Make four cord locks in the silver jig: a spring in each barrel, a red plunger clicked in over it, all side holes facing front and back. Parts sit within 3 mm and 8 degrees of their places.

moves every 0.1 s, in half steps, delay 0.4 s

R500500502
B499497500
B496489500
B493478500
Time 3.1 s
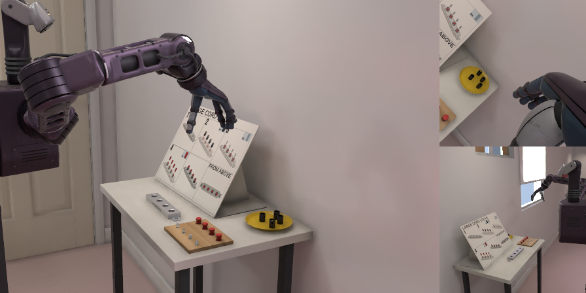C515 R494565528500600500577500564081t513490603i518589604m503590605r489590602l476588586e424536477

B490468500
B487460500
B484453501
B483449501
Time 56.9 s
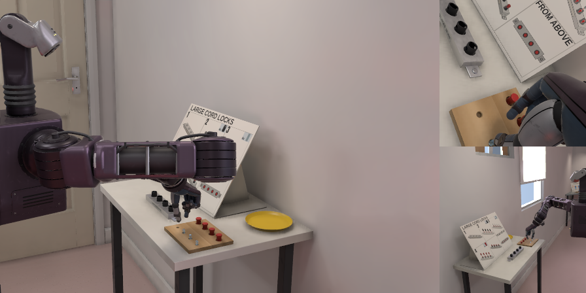C515 R478636563500600500551500586010t513523604i513556605m505536562r492534555l482533550e498574485

hold
R498506502t500502499i500497499
R498512502t500503499m500500499r500500499l501500499
R498516500t500501500m500501500r500501500l501499500
R498516500t500501500m500500499r500500499l500500499
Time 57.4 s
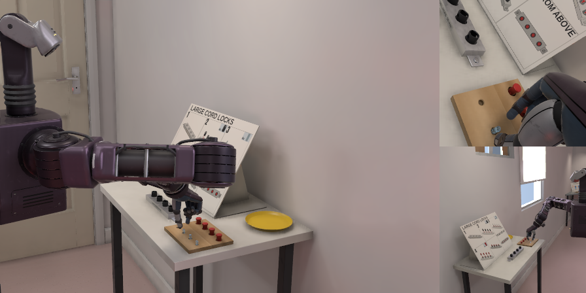C515 R479638562500600500551500586010t513523604i513556605m505536562r492534555l482533550e498574485

R498514500i500499500m500500499r500500499l500500499
R498512502m500500498r500500498l500500498
hold
Rl500500499
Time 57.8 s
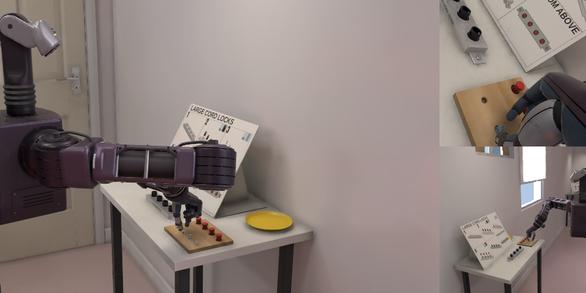C515 R478641562500600500551500586007t513525604i513554605m505537561r492534555l482533550e498576486

R498500500
hold
hold
Rt499503501i500498501m500500503r500500503l500500502
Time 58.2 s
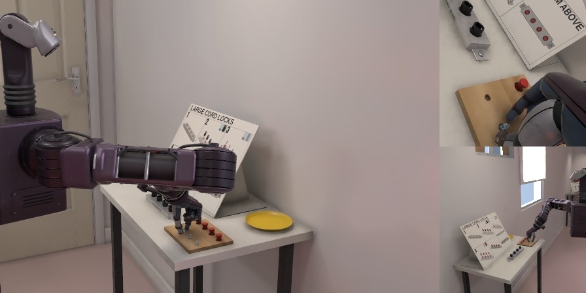C515 R478643562500600500551500586006t513526604i513553605m505537560r492534553l482533548e498578486

hold
Rt499504500i500497500r500500502
Rt500505500i500494500
Rt500505500
Rt501505500i501495500
Rt500502499
Rt501503498i501496498m500500499r500500499l500500499
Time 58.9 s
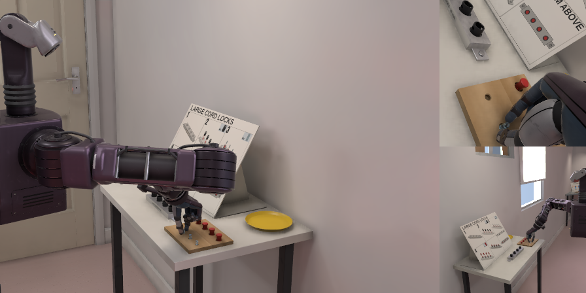C515 R478643562500600500551500586002t512529605i513550605m505537562r492534556l482533550e498578486

R498494502m500500498r500500498
R498486502l501500498
R496472506i500497499m500500498r500500498
R493458514
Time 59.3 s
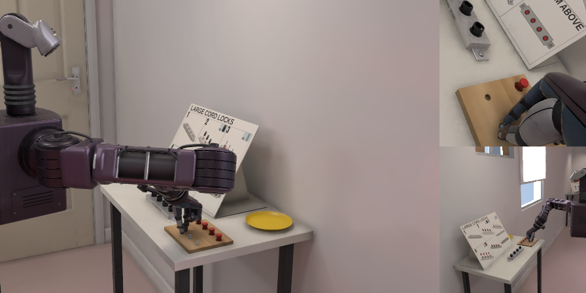C515 R478643562500600500551500586000t512531605i514547606m505537562r492534556l482533550e498578486

R483454537e501466540
R471460568e500470578
R459474593500502500500e496480608
R454488605e487492619
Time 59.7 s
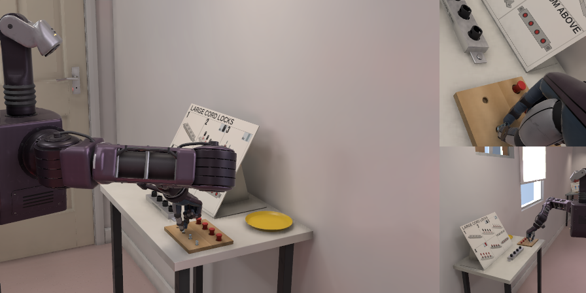C515 R478639563500600500551500586000t513531604i514547605m505537560r492534553l482533548e498575487

R452496607e477498621
R452498609e469504616
R452500607e464506606
R452500607e457510601
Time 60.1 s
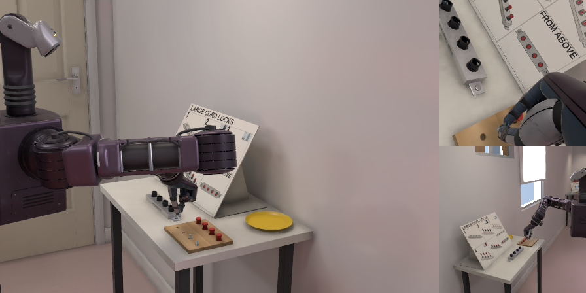C515 R472632577500600500551500586000t513531604i513547605m505537560r492534553l483533548e497570506

R454502603e449510597
R457504595e450512583
R466510576e457516563
R479518547e473514536
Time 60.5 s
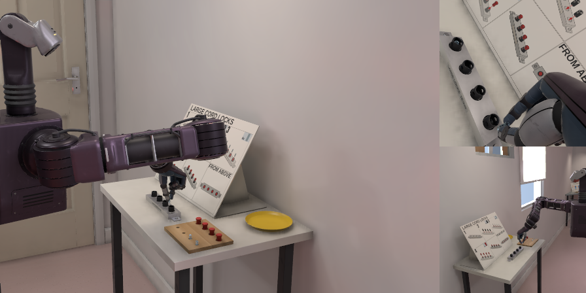C515 R463632599500600499552501586000t513531604i513547605m505537560r492534553l483533548e490571529

R490524521
R498524506
R498516500
hold
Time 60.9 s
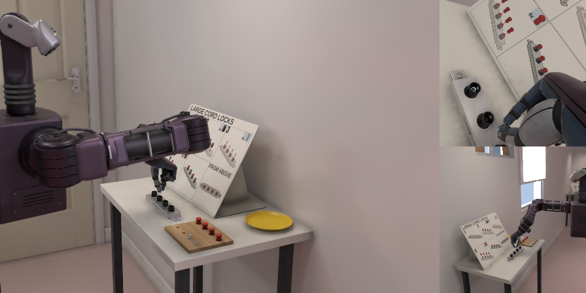C515 R456634616500600499552501586000t513531604i513547605m505537560r492534553l483533548e481574542

hold
R500500500
Rt499503500m500500499
Rt499502500
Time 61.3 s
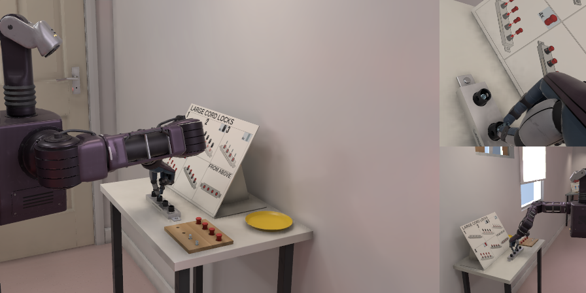C515 R455638618500600500552500586000t513531604i513547605m505537560r492534553l483533548e481576543

Rt500501500i500499500m500499500
Rt501499499i500501500m500500501
Rt501497500i500503500
Rt500495500i499505500
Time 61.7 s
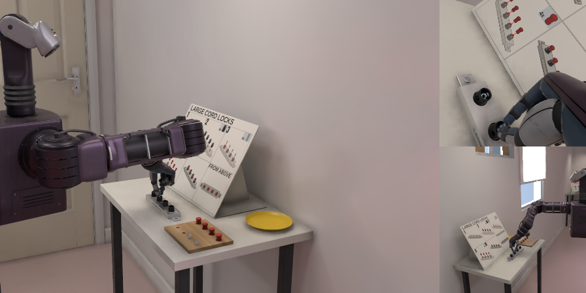C515 R455638618500600500552500586000t512531605i513547605m506537559r492534553l483533548e481576543

Rt500493500i499508500m500500501r500500501l500500501
Rt500495500i499506500m500500502r500500502
Rl500500502
Ri500501500
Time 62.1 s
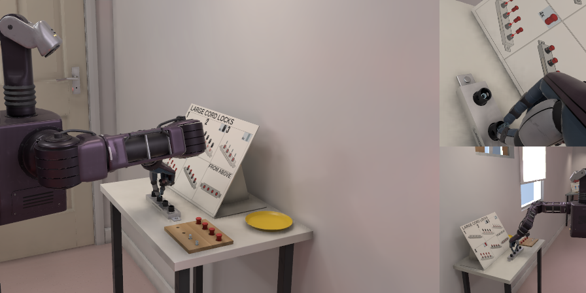C515 R455638618500600500552500586002t513528604i513550605m506537560r492534553l483533548e481576543

Rr500500501
R498498500
R498486498
R501476490
R515476463
R529482432
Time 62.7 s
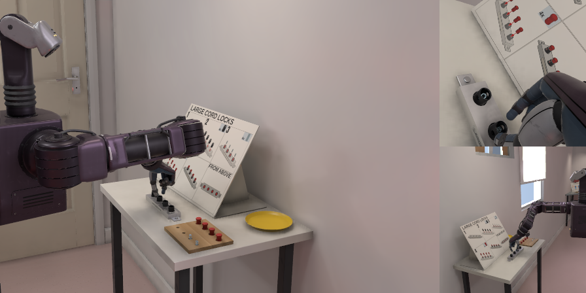C515 R455638618500600500552500586010t513523604i513555605m506537562r492534555l482533550e481576543

R541490407e552482418
R544496393e553486404
R546498387e550490391
R546500387e545494383
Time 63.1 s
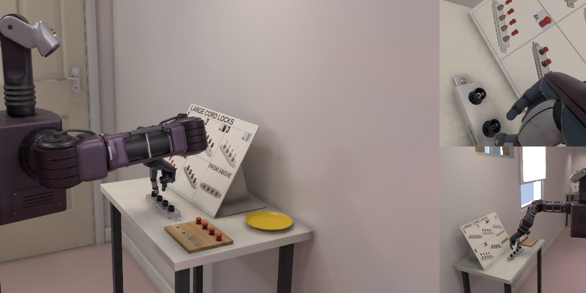C515 R457634613500600500552500586010t513523604i513555605m506537562r492534555l482533550e485573537

R548500387e533494380
R548500387e526498370
R546502387e514502367
R546502391e502502366
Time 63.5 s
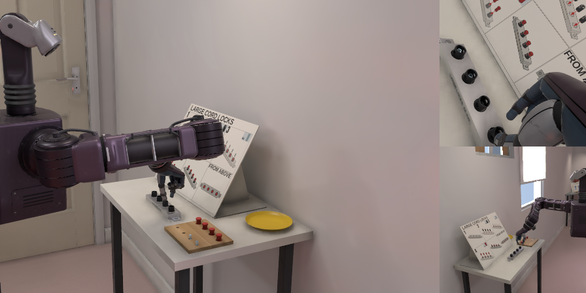C515 R467633592500600501552499586010t513523604i513555605m506537562r492534555l482533550e495571516

R543508399e494504367
R536516412e484512389
R522524441e487512425
R510526471e493516463
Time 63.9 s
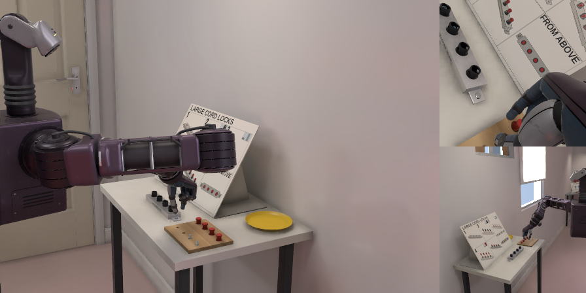C515 R477633570500600501552499586010t513523604i513555605m506537562r492534555l482533550e498571490

R503516492
hold
hold
hold
